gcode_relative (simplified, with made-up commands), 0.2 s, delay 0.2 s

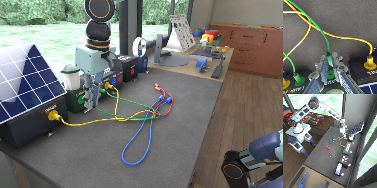R 624 257 60, 23 0 -97, -1 100 -1, 12. Base. Camera 261 608 338, 42 -79 -46, -87 -48 3

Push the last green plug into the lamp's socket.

G91 G1 X11.2 Y-8.2 Z0.8 A0.0 B0.0 C0.0 S6.1
